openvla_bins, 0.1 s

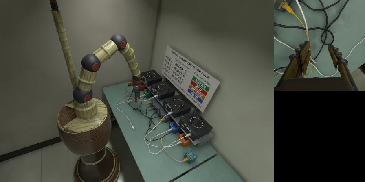R 0 81 1471, -1 76 65, -29 62 -73, 50. Base. Camera 1164, 7 -75 -65

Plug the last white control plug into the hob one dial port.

124 140 116 127 143 140 96 128 128 128
